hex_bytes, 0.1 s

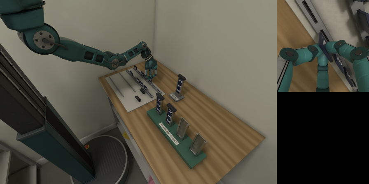R 65 631 823, 0 100 0, -87 0 49, 2, tips 0 -7 152, 11 7 152, -6 4 152. Base. Camera 1551, -3 69 72, 100 5 0

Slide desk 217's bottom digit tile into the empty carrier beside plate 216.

86F79371F80581E800FFF800800800800800800800800800800800800
